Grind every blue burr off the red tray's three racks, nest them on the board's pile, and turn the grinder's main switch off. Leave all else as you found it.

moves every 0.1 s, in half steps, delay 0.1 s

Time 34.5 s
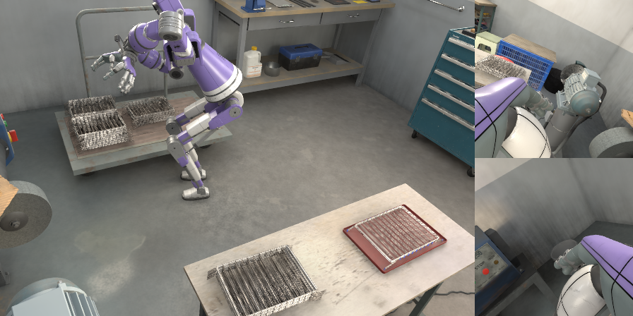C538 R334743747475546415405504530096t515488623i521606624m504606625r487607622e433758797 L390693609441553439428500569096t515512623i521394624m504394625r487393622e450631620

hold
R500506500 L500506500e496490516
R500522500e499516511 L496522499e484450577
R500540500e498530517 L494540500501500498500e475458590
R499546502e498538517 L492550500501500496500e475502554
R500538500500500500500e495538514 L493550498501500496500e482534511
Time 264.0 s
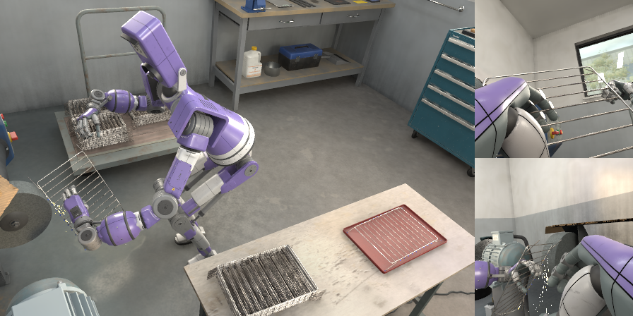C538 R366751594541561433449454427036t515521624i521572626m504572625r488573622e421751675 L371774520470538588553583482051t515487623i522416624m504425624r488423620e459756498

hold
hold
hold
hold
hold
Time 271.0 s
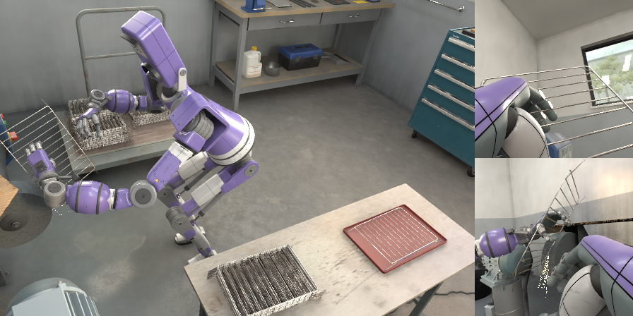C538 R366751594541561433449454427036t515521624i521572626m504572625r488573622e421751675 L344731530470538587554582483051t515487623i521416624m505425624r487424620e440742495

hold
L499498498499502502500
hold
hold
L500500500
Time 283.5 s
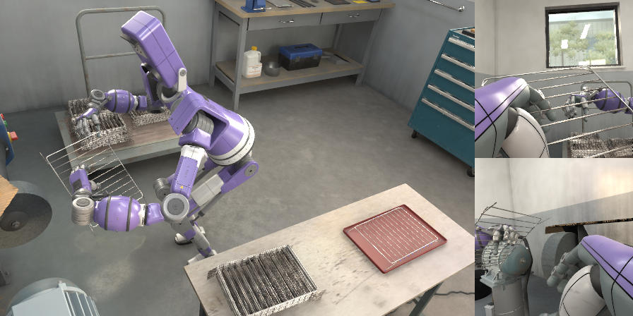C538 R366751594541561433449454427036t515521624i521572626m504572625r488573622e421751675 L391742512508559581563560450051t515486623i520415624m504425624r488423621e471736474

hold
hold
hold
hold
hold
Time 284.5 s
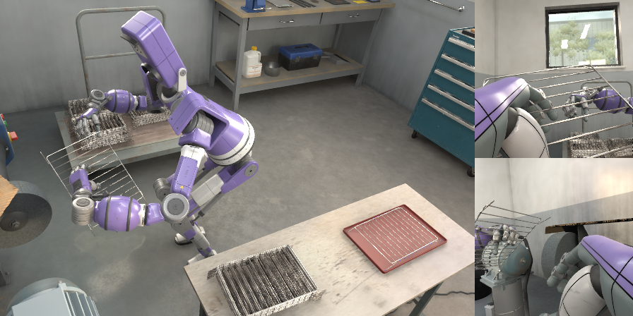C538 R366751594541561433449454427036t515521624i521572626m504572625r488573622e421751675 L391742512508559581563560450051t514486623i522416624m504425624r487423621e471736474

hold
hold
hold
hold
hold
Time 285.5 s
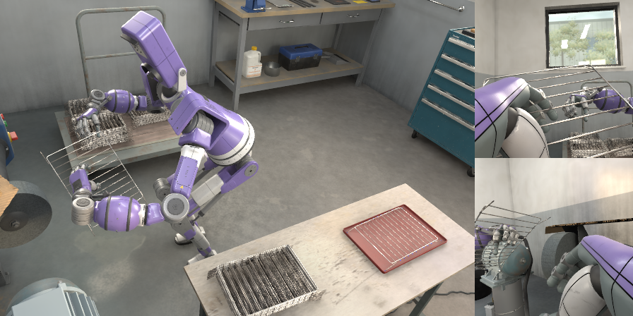C538 R366751594541561433449454427036t515521624i521572626m504572625r488573622e421751675 L391742512508559581563560450051t514486623i523416624m504425624r487423621e471736474

hold
hold
hold
hold
hold
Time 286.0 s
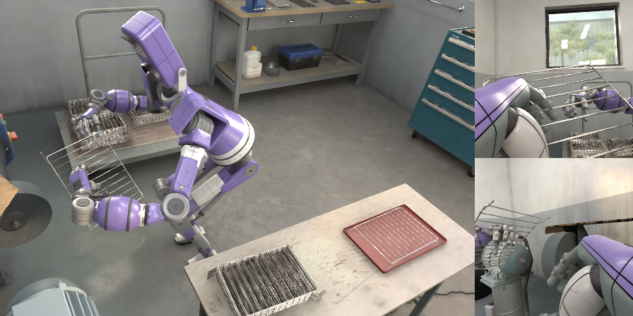C538 R366751594541561433449454427036t515521624i521572626m504572625r488573622e421751675 L391742512508559581563560450051t514486623i523416624m504425624r487423621e471736474

hold
hold
hold
hold
hold
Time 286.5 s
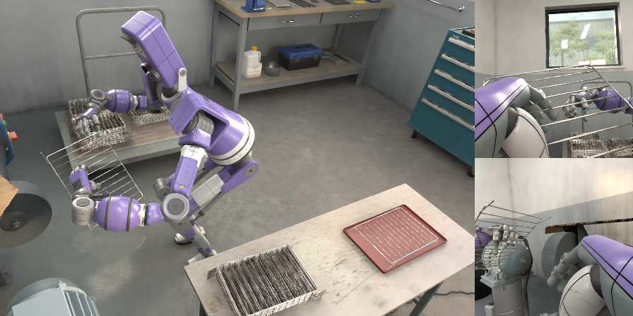C538 R366751594541561433449454427036t515521624i521572626m504572625r488573622e421751675 L391742512508559581563560450051t514486623i523416624m504425624r487423621e471736474

hold
hold
hold
Lt504465492i498528496r501504500
hold
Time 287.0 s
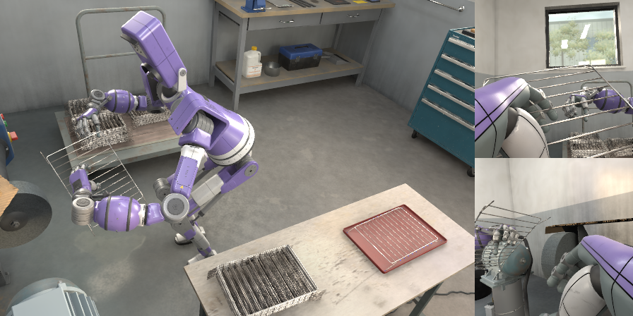C538 R366751594541561433449454427036t515521624i521572626m504572625r488573622e421751675 L391742512508559581563560450051t514486623i523416624m504425624r487423621e471736474

hold
hold
hold
hold
hold
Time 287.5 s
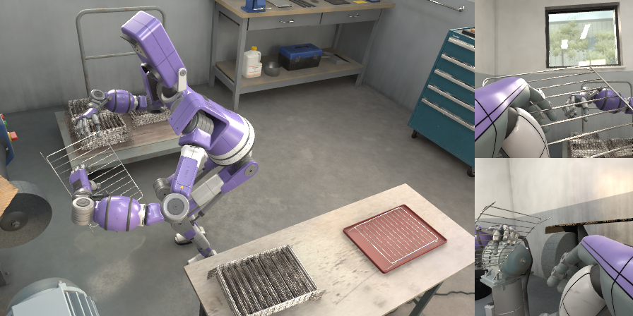C538 R366751594541561433449454427036t515521624i521572626m504572625r488573622e421751675 L391742512508559581563560450051t515486623i522416624m504425624r488423621e471736474

hold
hold
hold
hold
hold
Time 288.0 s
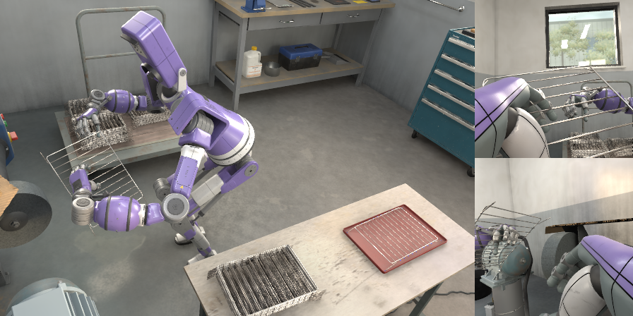C538 R366751594541561433449454427036t515521624i521572626m504572625r488573622e421751675 L391742512508559581563560450051t515486623i522416624m504425624r488423621e471736474

hold
hold
hold
hold
hold
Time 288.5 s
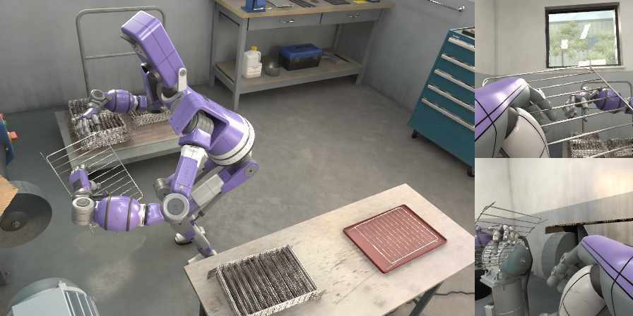C538 R366751594541561433449454427036t515521624i521572626m504572625r488573622e421751675 L391742512508559581563560450051t515486623i522416624m504425624r488423621e471736474

hold
hold
hold
hold
hold
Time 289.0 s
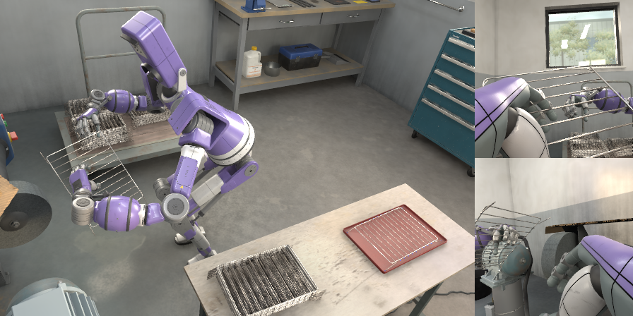C538 R366751594541561433449454427036t515521624i521572626m504572625r488573622e421751675 L391742512508559581563560450051t515486623i522416624m504425624r488423621e471736474

hold
hold
hold
hold
hold
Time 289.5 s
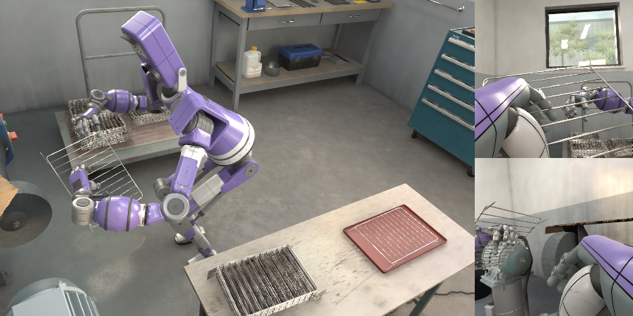C538 R366751594541561433449454427036t515521624i521572626m504572625r488573622e421751675 L391742512508559581563560450051t515486623i521416624m504425624r488423621e471736474

hold
hold
hold
hold
hold
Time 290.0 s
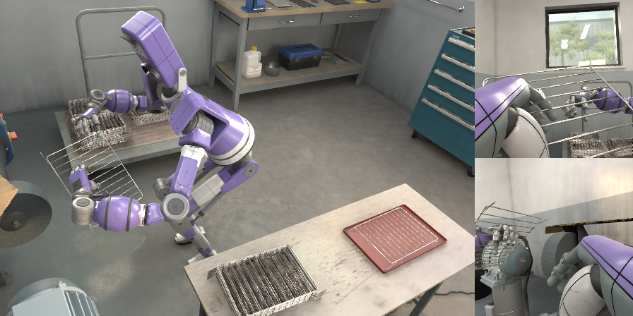C538 R366751594541561433449454427036t515521624i521572626m504572625r488573622e421751675 L391742512508559581563560450051t515486623i521416624m504425624r488423621e471736474

hold
hold
hold
hold
hold
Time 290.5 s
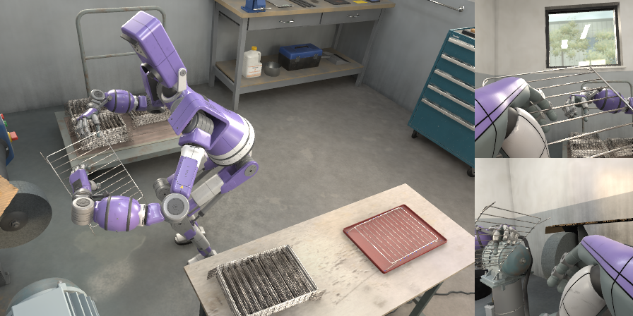C538 R366751594541561433449454427036t515521624i521572626m504572625r488573622e421751675 L391742512508559581563560450051t515486623i521416624m504425624r488423621e471736474

hold
hold
hold
hold
hold
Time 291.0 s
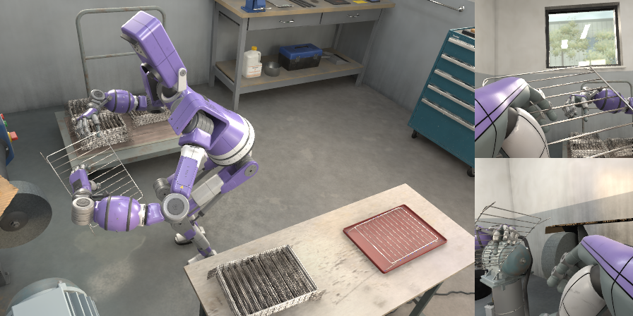C538 R366751594541561433449454427036t515521624i521572626m504572625r488573622e421751675 L391742512508559581563560450051t515486623i521416624m504425624r488423621e471736474

hold
hold
hold
hold
hold
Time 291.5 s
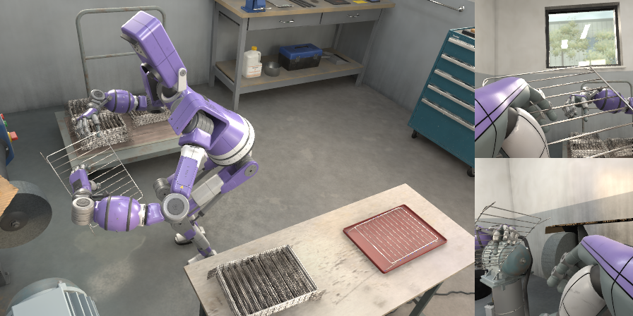C538 R366751594541561433449454427036t515521624i521572626m504572625r488573622e421751675 L391742512508559581563560450051t515486623i521416624m504425624r488423621e471736474

hold
hold
hold
hold
hold
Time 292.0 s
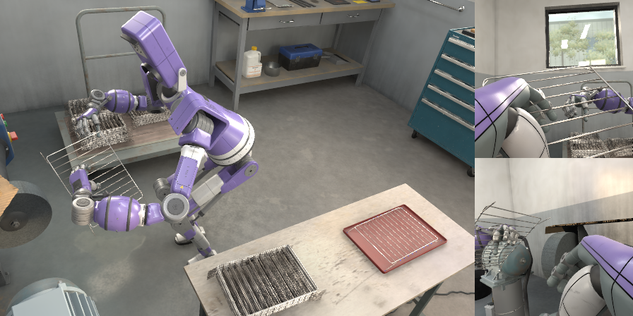C538 R366751594541561433449454427036t515521624i521572626m504572625r488573622e421751675 L391742512508559581563560450051t515486623i521416624m504425624r488423621e471736474

hold
hold
hold
hold
hold
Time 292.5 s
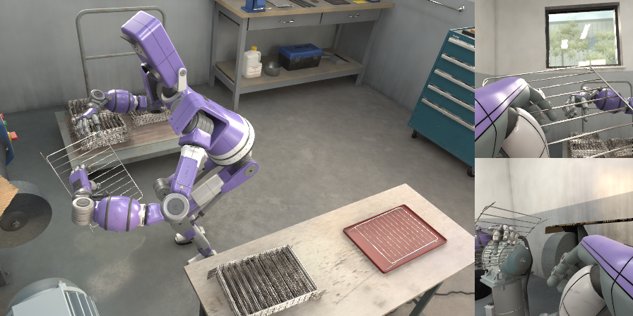C538 R366751594541561433449454427036t515521624i521572626m504572625r488573622e421751675 L391742512508559581563560450051t515486623i522416624m504425624r488423621e471736474

Lt502465493i499527497
hold
hold
Li499529496
hold
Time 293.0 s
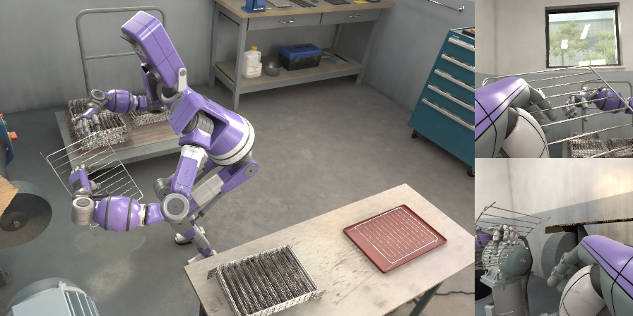C538 R366751594541561433449454427036t515521624i521572626m504572625r488573622e421751675 L391742512508559581563560450052t515487623i521415624m504425624r488423621e471736474

hold
B500501505
B499503514
B497505526
B496507537
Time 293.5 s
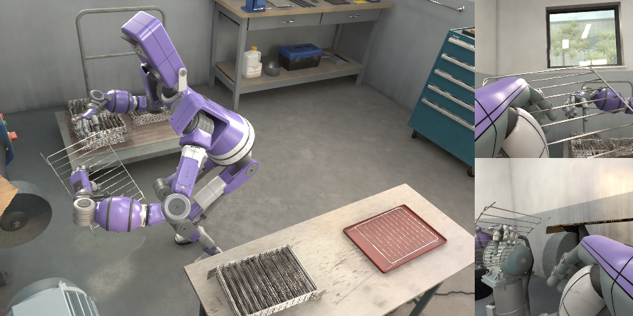C538 R366751593542561433450454427036t515521624i521572626m504572625r488573622e420751673 L392742511507559581563560451051t514487623i521415624m504425624r488423621e473736474

B495509546
B495510555
B494512564
B493513571
B492514576
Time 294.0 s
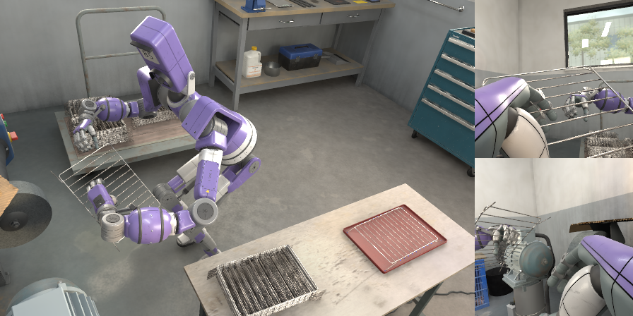C538 R373751569553561442464454419036t515521624i521572626m504572625r488573622e412751658 L413742493493559581571560463051t514487623i521415624m504425624r488423621e499736470

B492515579
B491515583
B491516585
B491516584
B491515583
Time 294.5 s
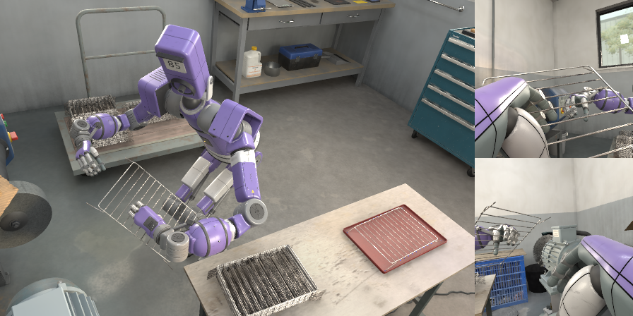C538 R392751533568561459488454412036t515521624i521572626m504572625r488573622e404751630 L452742471470559575579560485051t514487623i521415624m504425624r488423621e541736474

B491515580
Lt504464492 B492514576
B493513568
B494511563
B495510555
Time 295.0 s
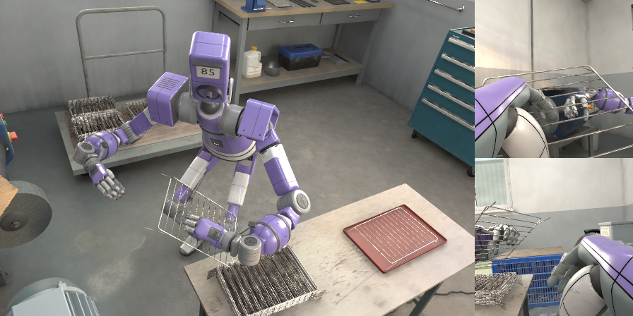C538 R417751507576561478511454412036t515521624i521572626m504572625r488573622e405751601 L491742463452559565580560505051t515486623i521415624m504425624r488423621e579736490

B496508545
B497507535
B498505524
B498503514
hold
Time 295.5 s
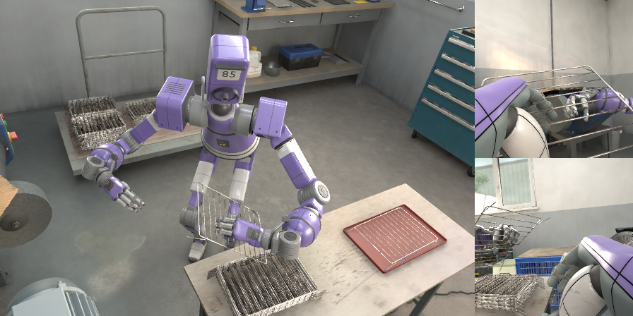C538 R438751493578561492527454415036t515521624i521572626m504572625r488573622e409751586 L518742463441559556578560519051t515486623i521415624m504425624r488423621e597736502

hold
hold
hold
hold
hold
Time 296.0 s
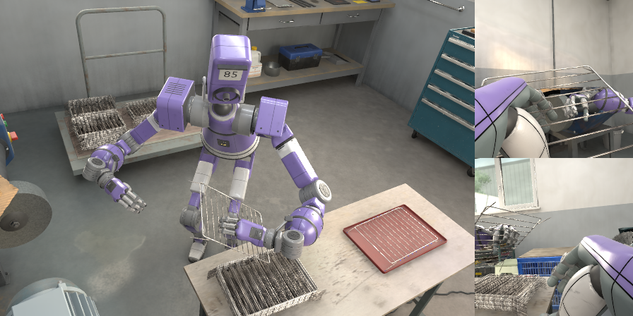C538 R439751493579561492527454415036t515521624i521572626m504572625r488573622e409751586 L519742463441559555578560520051t515486623i521415624m504425624r488423621e598736503

hold
hold
hold
hold
hold
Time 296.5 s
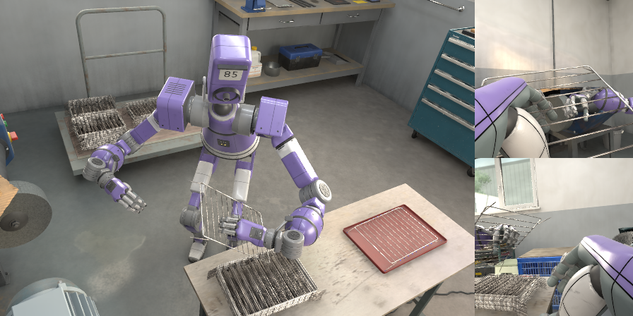C538 R439751493579561492527454415036t515521624i521572626m504572625r488573622e409751586 L520742463441559555578560520051t515486623i521415624m504425624r488423621e598736503

hold
hold
hold
hold
hold
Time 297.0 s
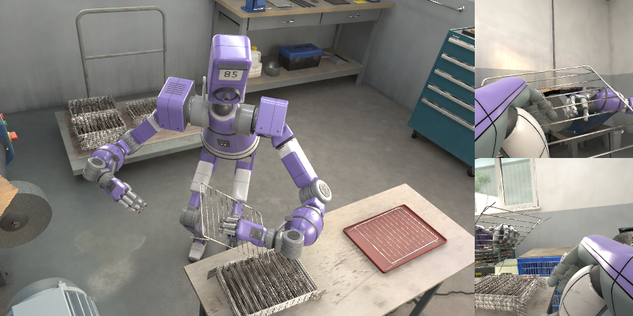C538 R439751493579561492527454415036t515521624i521572626m504572625r488573622e409751586 L520742463441559555578560520051t515486623i521415624m504425624r488423621e598736503

hold
hold
hold
hold
hold
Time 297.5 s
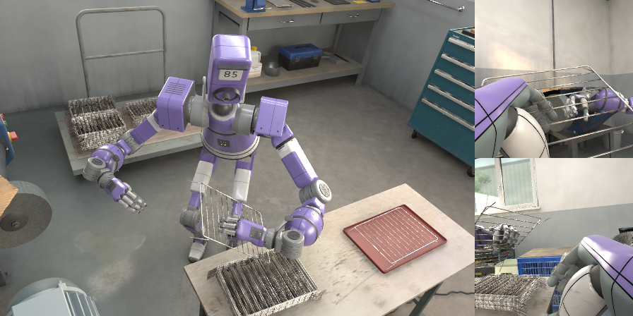C538 R439751493579561492527454415036t515521624i521572626m504572625r488573622e409751586 L520742463441559555578560520051t515486623i521415624m504425624r488423621e598736503

hold
hold
hold
hold
hold
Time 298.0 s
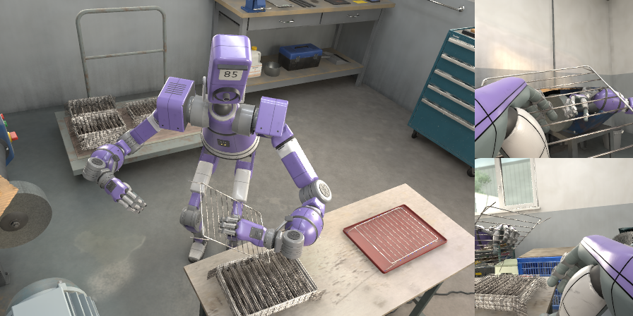C538 R439751493579561492527454415036t515521624i521572626m504572625r488573622e409751586 L520742463441559555578560520051t515486623i521415624m504425624r488423621e598736503

hold
hold
hold
hold
hold
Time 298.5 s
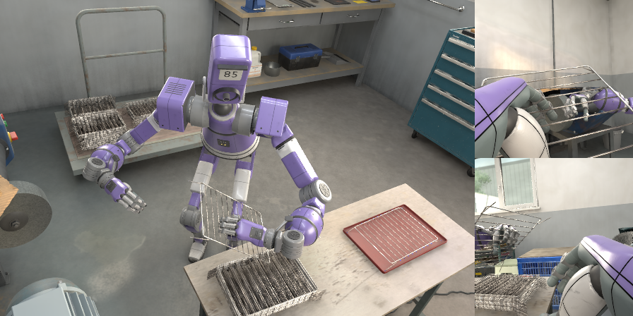C538 R439751493579561492527454415036t515521624i521572626m504572625r488573622e409751586 L520742463441559555578560520051t515486623i521415624m504425624r488423621e598736503

hold
hold
hold
hold
hold
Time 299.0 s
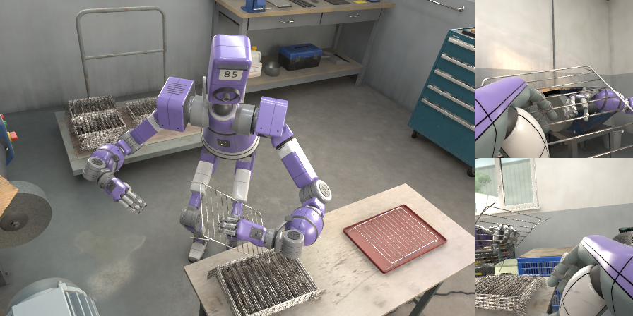C538 R439751493579561492527454415036t515521624i521572626m504572625r488573622e409751586 L520742463441559555578560520051t515486623i521415624m504425624r488423621e598736503

hold
hold
hold
hold
hold
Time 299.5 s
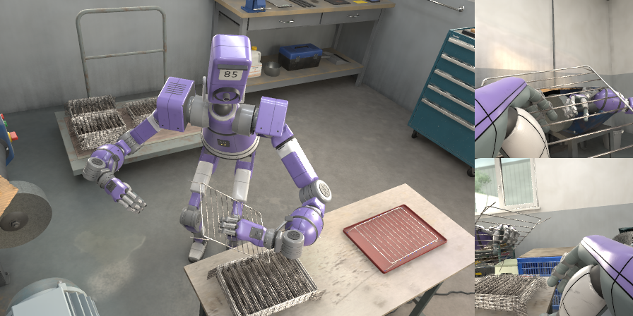C538 R439751493579561492527454415036t515521624i521572626m504572625r488573622e409751586 L520742463441559555578560520051t515486623i521415624m504425624r488423621e598736503

L511508495498496492500
L524518489494494485500
L539530483491490475500
L548538479490486470500
L553544475489484466500t502465492i500529496r499504500
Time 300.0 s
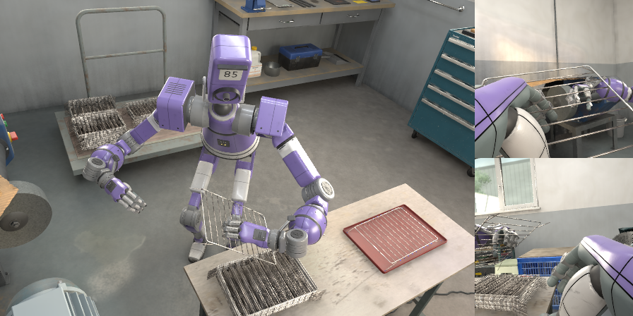C538 R439751493579561492527454415036t515521624i521572626m504572625r488573622e409751586 L523744461443564552581555521051t515486623i521415624m504425624r488423621e602734504

L557546472486484462500
L559548472485484461500
L557548474488484462500
L557548474488482462500
L557548472486482462500
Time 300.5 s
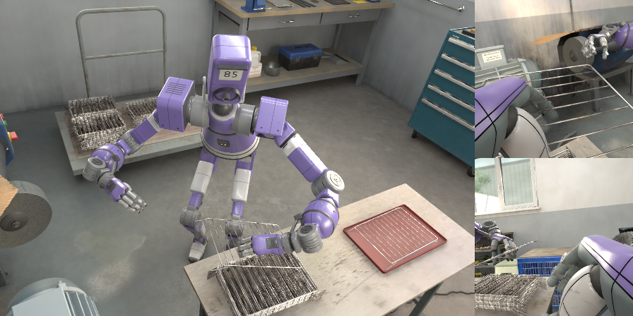C538 R439751493579561492527454415036t515521624i521572626m504572625r488573622e409751586 L538757454461584537591530528051t515486623i522415624m504425624r487423621e609727507

L553544473486484464500
L546542477489486468500
L536532482491490475500
L526522489493494483500
L515510494495496491500
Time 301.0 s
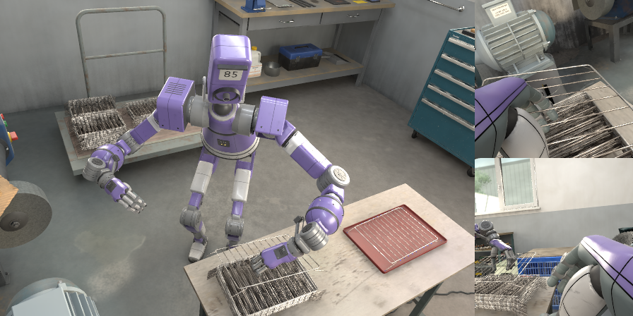C538 R439751493579561492527454415036t515521624i521572626m504572625r488573622e409751586 L553770447486596523592503540051t515486623i523415624m504425624r487423621e613723509

hold
hold
hold
hold
hold
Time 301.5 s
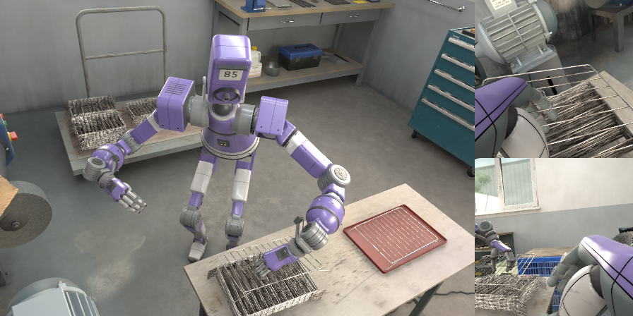C538 R439751493579561492527454415036t515521624i521572626m504572625r488573622e409751586 L555772446490597521591501542051t515486623i523415624m504425624r487423621e614722510

hold
hold
hold
hold
hold
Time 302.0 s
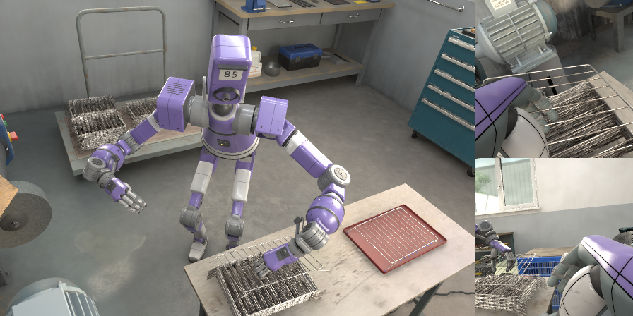C538 R439751493579561492527454415036t515521624i521572626m504572625r488573622e409751586 L555772446490597521591501542051t515486623i523415624m504425624r487423621e614722510

hold
Lt503465493i498529496r501504500
hold
hold
hold
